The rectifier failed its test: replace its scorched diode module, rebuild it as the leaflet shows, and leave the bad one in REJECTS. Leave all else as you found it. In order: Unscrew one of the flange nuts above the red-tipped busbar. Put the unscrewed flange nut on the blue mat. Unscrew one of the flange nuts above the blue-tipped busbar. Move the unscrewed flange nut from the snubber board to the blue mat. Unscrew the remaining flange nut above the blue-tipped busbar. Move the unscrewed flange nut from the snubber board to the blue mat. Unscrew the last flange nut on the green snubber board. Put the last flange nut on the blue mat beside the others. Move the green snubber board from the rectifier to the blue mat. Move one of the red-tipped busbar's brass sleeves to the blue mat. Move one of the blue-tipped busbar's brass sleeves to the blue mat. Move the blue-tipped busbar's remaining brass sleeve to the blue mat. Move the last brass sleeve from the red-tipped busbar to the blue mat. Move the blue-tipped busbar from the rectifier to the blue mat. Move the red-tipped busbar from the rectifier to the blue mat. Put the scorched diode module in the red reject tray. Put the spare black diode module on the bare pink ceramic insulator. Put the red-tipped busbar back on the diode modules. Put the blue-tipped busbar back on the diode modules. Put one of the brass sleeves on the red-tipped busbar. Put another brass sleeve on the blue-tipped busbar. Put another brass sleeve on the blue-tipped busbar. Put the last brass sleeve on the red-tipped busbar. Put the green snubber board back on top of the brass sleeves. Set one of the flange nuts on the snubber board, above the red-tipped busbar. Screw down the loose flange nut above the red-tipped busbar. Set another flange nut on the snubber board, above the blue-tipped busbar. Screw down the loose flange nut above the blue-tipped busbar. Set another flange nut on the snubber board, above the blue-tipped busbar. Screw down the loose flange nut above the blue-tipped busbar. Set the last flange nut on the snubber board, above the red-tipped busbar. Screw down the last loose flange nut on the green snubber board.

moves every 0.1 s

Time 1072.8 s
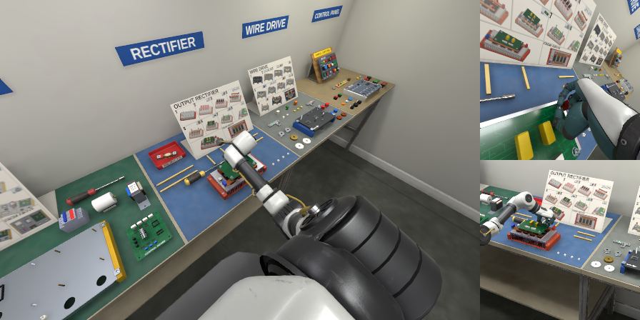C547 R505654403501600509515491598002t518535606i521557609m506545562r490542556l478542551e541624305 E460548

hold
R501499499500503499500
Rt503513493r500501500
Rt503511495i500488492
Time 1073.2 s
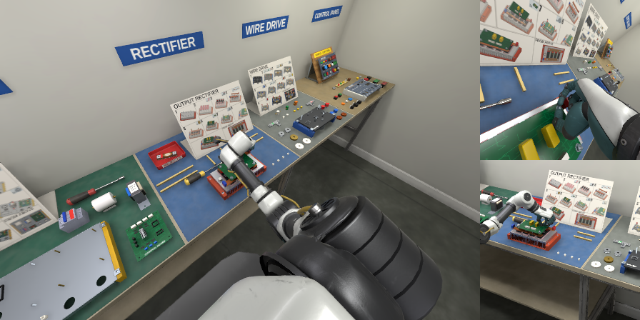C547 R505654403502600509521491597002t519534606i521557609m506545562r490542556l478542551e537624305 E460548

Rt501504498i500495497
Rt499499500i500501500r500499500
Rt499497501i502503500
Rt499495501i501505500
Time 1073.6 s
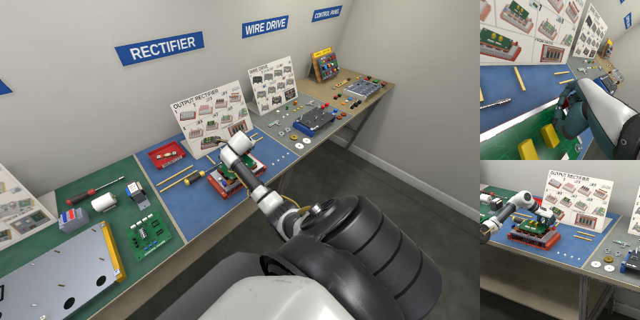C547 R505654402502600508521491597005t519533606i521559609m506545562r490542556l478542551e537624305 E460548

hold
Rt500496500
hold
R499499499500498500500t499498500
R499497500500480500500
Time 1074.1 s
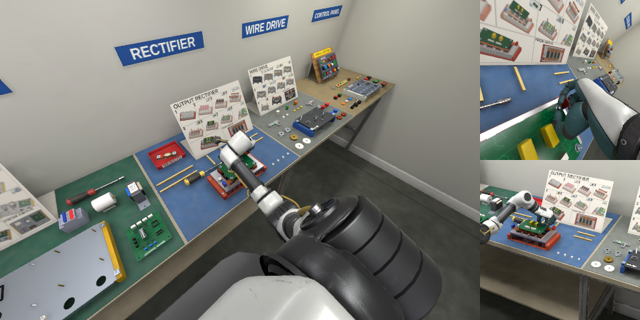C547 R505654402502600508520491598009t519529606i521562609m506545562r490542556l478542551e537624305 E460548

R500496500500460500500
R501496500500451500500t500501500i500502500m500499502r500500501l500499501
R500496500500451501500t500503500i498501499m500498506r500498503
R498496500500454501500m500498507r500499506l501498505
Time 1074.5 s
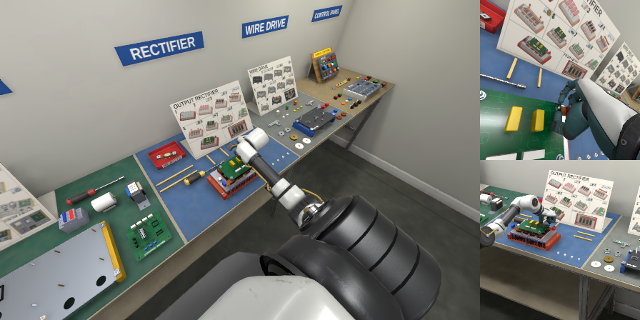C547 R504653403498600507460492591009t518530606i521563609m506544565r490541557l478541552e555619308 E460548

R498497500500457501500m500499507r500499504l501499503
R498498500500459501500i498500500m500500506r500500503l501499505
R498498500500459501500r500500502l500499504
R498497500500459501500r500500502l500499504
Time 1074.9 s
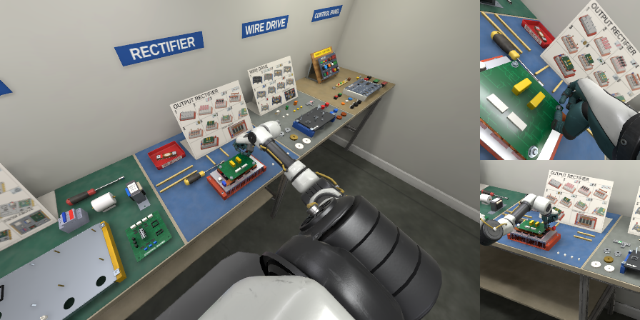C547 R504654403494600504415492552007t518531606i518563608m506543573r490540563l479539557e561610317 E460548

R499497499500460501500r500500502
R499498499500462501500m500500501r500500502
R498499499500466501500r500500502
R498499498500469500500
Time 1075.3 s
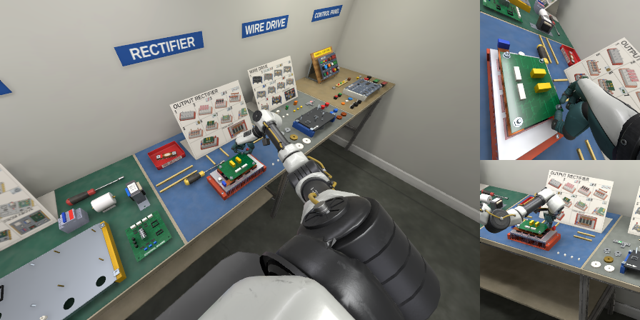C547 R503654403491600500400491501007t518531606i518563608m506543574r490540565l478539559e550603328 E460548

R498498497500476500500
hold
hold
R501498498500500499500t499500501
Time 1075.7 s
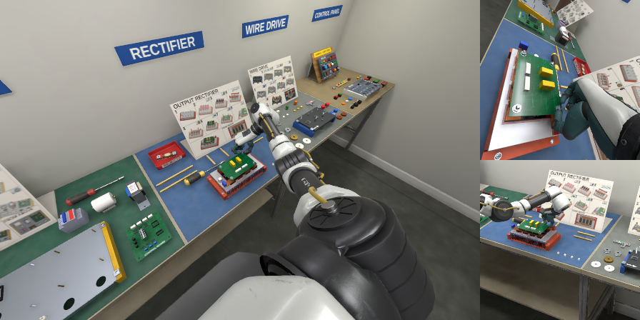C547 R503654402491600499402491480007t518531606i518563608m506543574r490540566l478539560e542598333 E460548

hold
hold
R499498498500500500500t499501500i500498500
Rt500505500i501495500
Ri501495500
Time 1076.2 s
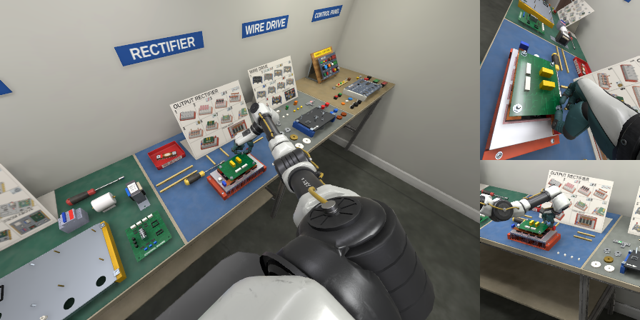C547 R503654403492600498402492480005t517532607i518561608m506543574r490540566l478539560e541598334 E460548

Ri500494500
Rt500498499i500495500
R499499498t500498499i500499499
Rt501503497i501496497m500500499r500500499l501501499
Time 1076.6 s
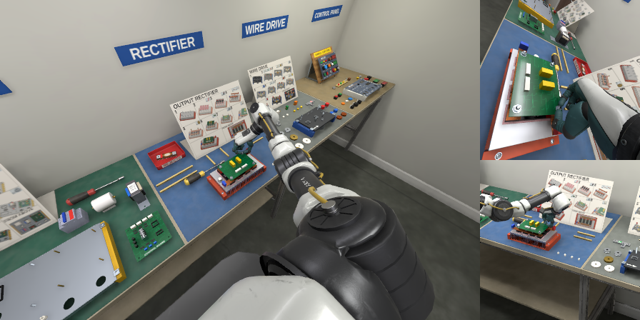C547 R503654403492600498402491480002t518532607i519556608m507543574r490540566l478539560e541598334 E460548

R501499499500508500500t500504498m500500498r500501498l501501498
R502499499500521500500t500505498m500500497r500500497
R501499498500530500500t500505498i501496499m500500497r500500497l500500498
R501499498500533500500i501495498m500500497r500500497l500500498
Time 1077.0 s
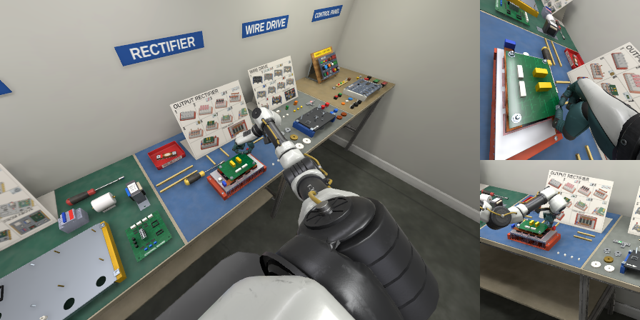C547 R503654403492600500400492504001t518534606i519556607m507543571r490540563l479540557e551603328 E460548

R501499498500536500500t501506497m500500497l500500498
R501499498501539500500t501507497i501493497r500501498l500501498
R500499497501541500500m500501498l500501498
R500499497501541501500t501508496i501492496m500501498r500501498
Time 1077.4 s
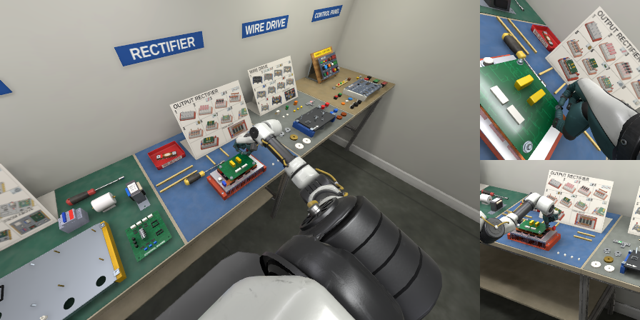C547 R504654403494600504417492555001t517534607i519556608m507544568r490541560l478540555e561610317 E460548

R500499497501542501500
R500499497500543500500t501509495i501491495m500500498l500500499
R499499498500545500500
R499499498501547500500t501510494i502490494m500500498r500501498l500501499
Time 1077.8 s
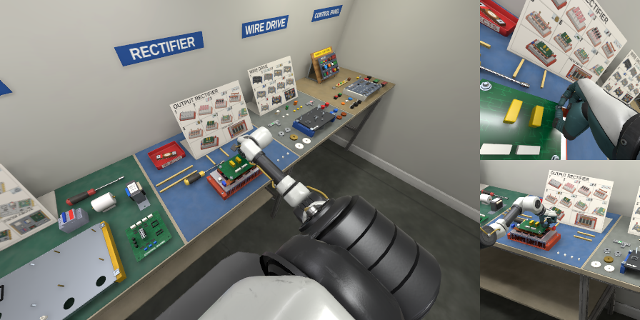C547 R504654403497600507464492593001t518534607i519555608m507544566r490541559l478541553e554620308 E460548

R499499497501551499500
R499499498500545499500t501512494i502489494l500501499
R498499498500525499500
Rt502513493i502488493m500501498r499501499l501500499
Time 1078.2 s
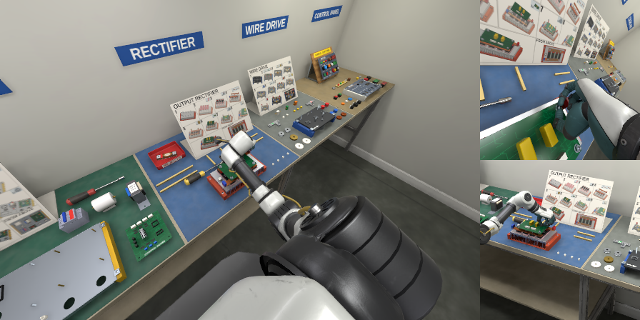C547 R505654403501600508520491598001t516534607i522555608m507544565r490542557l478542552e538624305 E460548

R499499499
hold
Rt501507496i502493496
Rt499501500i502499500m500500501l500500501
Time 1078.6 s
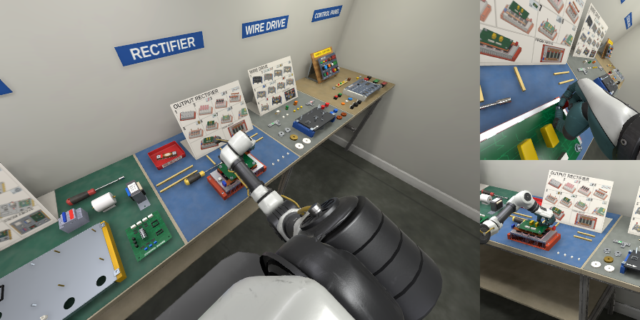C547 R505654402502600508521492597001t518534607i519555608m507545563r489543557l478542552e537624305 E460548

Rt499498500i502502500
Rt499495501i501504500
Rt499495500i500505500r501500500
Rt500496500i500503500
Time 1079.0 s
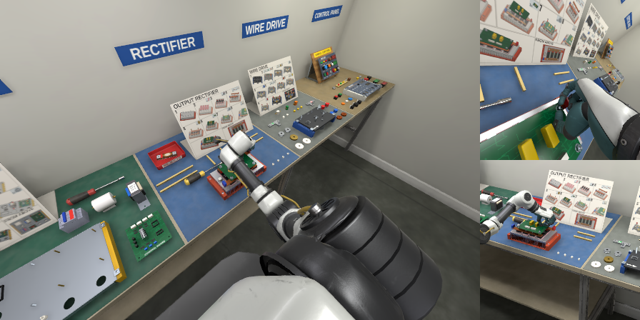C547 R505654402502600508521492597006t516531607i521559608m507545564r490543557l478542552e537624305 E460548

hold
Rt500498500
R500498499500491500500
R500497500500470500500t500498501
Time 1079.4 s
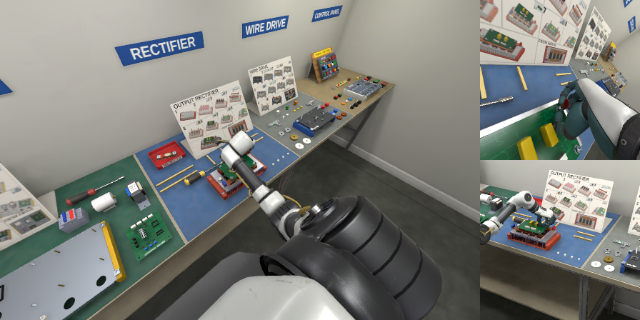C547 R505654402501600508511492599009t516528606i521561608m507545564r490543557l478542552e538624305 E460548

R500496501500454500500t500499501
R500496500501450501500
R499496500500453501500t500501500i499502500m500499501r500499501
R499497500500456501500t501503500m500499505r500498504l501498503
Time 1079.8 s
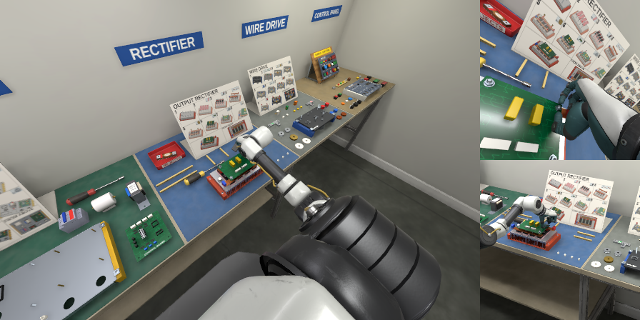C547 R504653403496600507446492583010t516528607i520562608m507545564r491542558l478542553e557618309 E460548

R498497500500458501500i498501500m500500506r499500504l500499503
R498498499500459501500m500500506r499499504l500498505
R498498500500459500500m500499505r500500503l500499504
R499498500500459500500m500499504r500500502l501499503
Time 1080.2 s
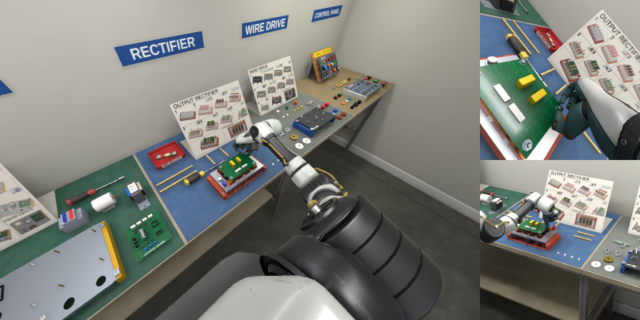C547 R503654403493600504408492539007t517531607i518562608m507544572r490541563l478539558e561609319 E460548

R498498499500461501500t500501500r500500502
R498498499500465501500
R498499499499467501500
R498499498499471500500r500499501
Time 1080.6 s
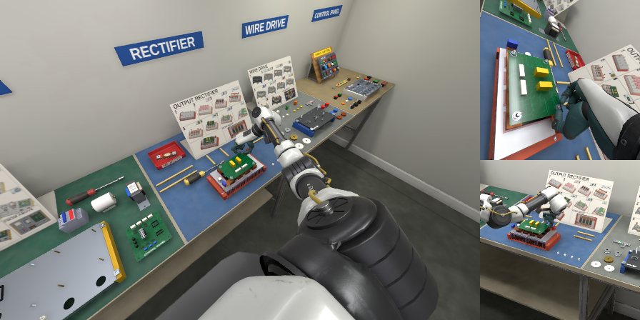C547 R503654403491600499401491490006t518532606i518562608m507543574r490541564l479539559e547602330 E460548

R498499497500482500500t500499500
Rr500499501
hold
hold
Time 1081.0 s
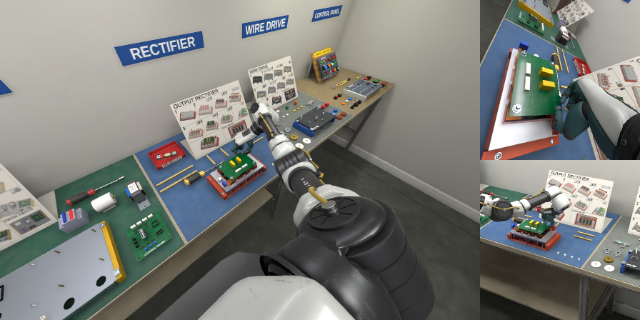C547 R503654403491600499402491480006t518531606i518562608m507543574r490540565l479539559e541598334 E460548

Rt500505500i500495500r500500501l500500501
hold
Ri500495500
Rt500498500i501495500
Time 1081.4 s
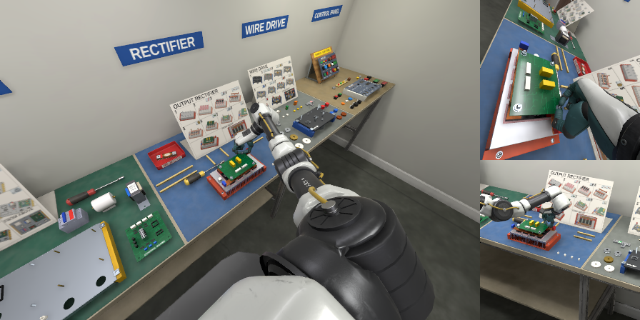C547 R503654403492600499402492480002t518534607i518558608m507543574r490540566l479539560e541598334 E460548

Rt499499499i500499499
R499499498t500504497i501495496m500500499r500500498l500500498
Rt501510495i502492494m500500497r500500497
Rt501513494i502489494r500500497l501500497
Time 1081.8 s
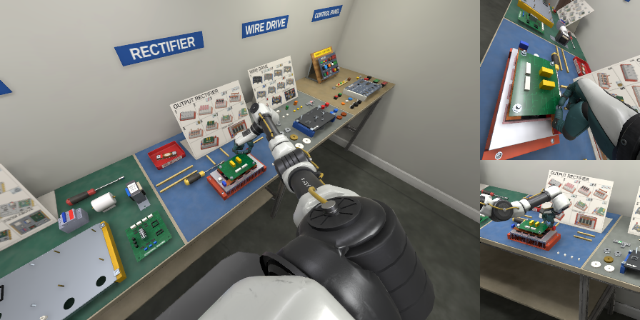C547 R503654403492600499402492480002t518534606i519557608m507544572r490540564l478539558e541598333 E460548

R500498498500503500500t501512494m500500497r500500497
R500499498500514500500t501513494i502488493m500500497r500500497l501501497
R501499499500525500500m500500497r500500497
R501499498500530500500m500500497r500500497l500500498
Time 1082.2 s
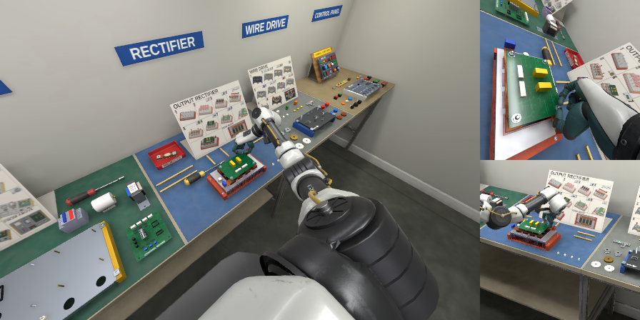C547 R503654403492600500400492504001t517534606i522557608m507544568r490540560l479540555e549602329 E460548

R501500498500534500500m500500497r500501497l500500498
R501500497500538500500
R501500497500540500500t503512493i499488492m500500497r500501498l500501498
R501500497501540500500
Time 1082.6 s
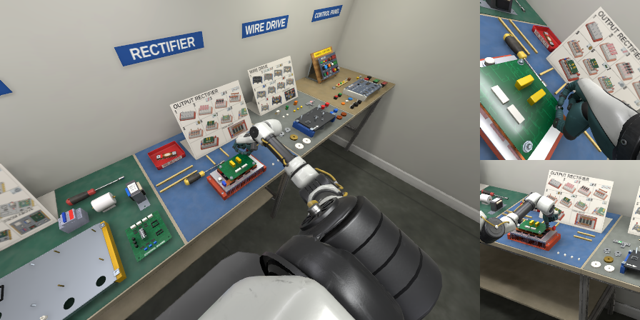C547 R504654403493600504416492554001t517534606i519557608m507544564r490541558l479540553e561609318 E460548

R500499497501541500500
R500499498501542501500m500501499r500501499l500501499
R500499498501544500500
R500499498501546500500
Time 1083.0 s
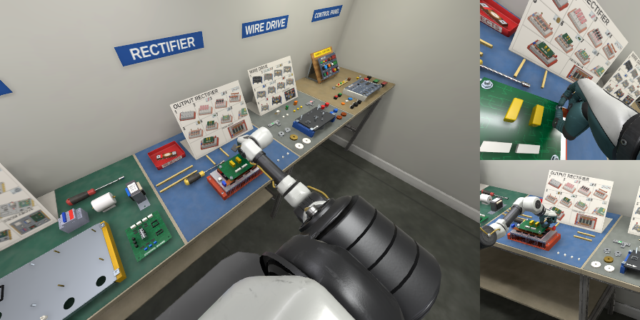C547 R504654403497600508462492592002t518534606i518557608m507544563r490542557l478541551e557618309 E460548

R500499498500549500500r499501499
R500499498500552499500
R499499498501537499500
R499499498501518499500
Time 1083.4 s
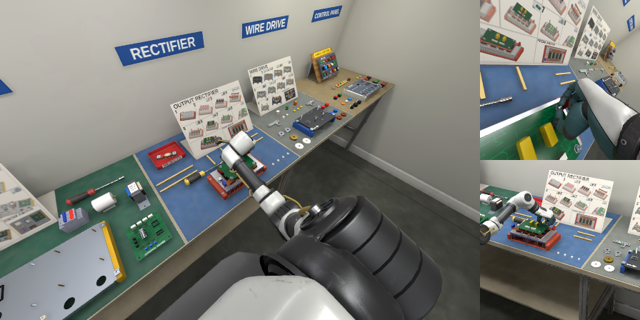C547 R505654402501600509519491598002t518534606i518557608m507545563r490543556l478542551e539624305 E460548

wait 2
Rt502510495i502489494
Rt501504498i501495498
Rt500499500i500501500
Rt500497501i500503500
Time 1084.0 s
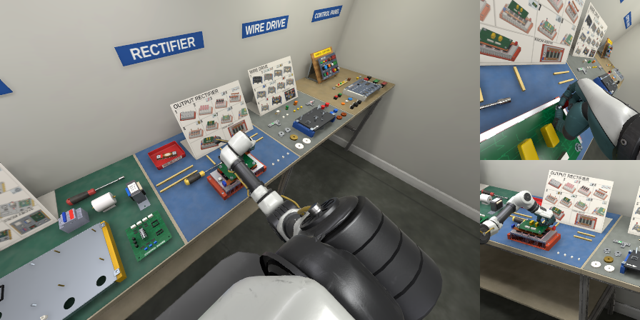C547 R505654402502600508521491597002t518534606i518557608m507545563r490543556l478542551e537624305 E460548

Rt500495501i500504500
Rt500496501
Rt500497500
Rt500497501
R500498499500498500500t500497501
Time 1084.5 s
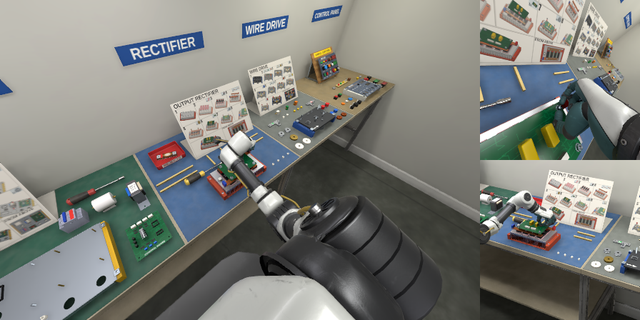C547 R505654402502600508521491597007t518531606i518561608m507545563r490543556l478542551e537624305 E460548

R500497500500482500500
R500497501500461500500
R500497500500452500500
R500496500500451500500
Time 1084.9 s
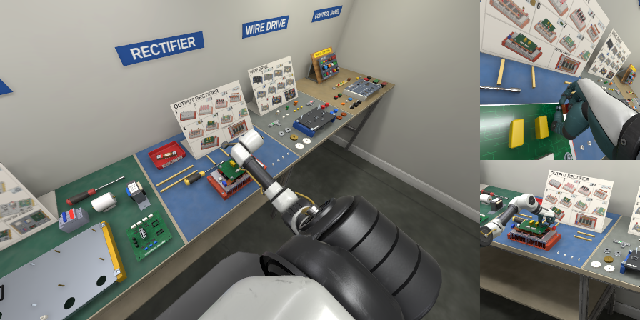C547 R505654403499600508478492597009t518529607i518561608m507545563r490543556l478542551e550622307 E460548

R499496500500454501500
R498497500501456501500t500501500i499502500m500500502r500499501l500499501
R498498499500458501500t500503500m500499506r501497503l500498504
R498497500500458501500m500498507r500498506l500499503
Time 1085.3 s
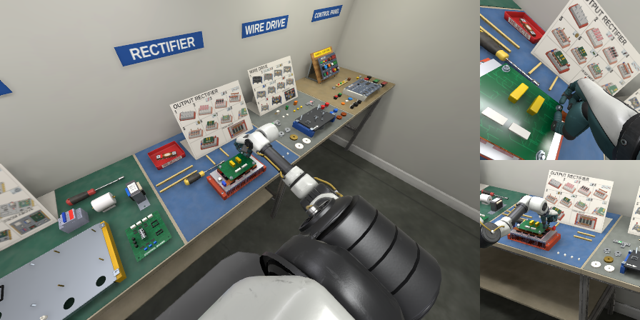C547 R504654403495600505424492565009t518530607i518562608m507544566r490541557l478540553e562612314 E460548

R499497500500459501500m500500506
R498498500500460501500i500500499m500500504r500500503l501500502
R498498500500462501500m499500503r500500502
R498498499499465501500r500500502
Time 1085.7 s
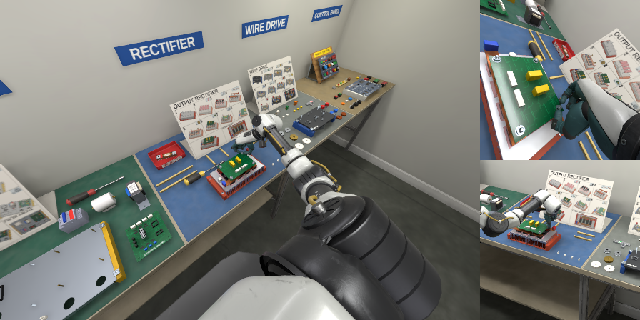C547 R503654403492600502401492514006t518532606i518563608m507543572r490540562l478540556e554605325 E460548

R498499498499468500500r500500502l500500502
R498499498500476500500t499500500r500500502
R498498497500487500500
Rl500500501
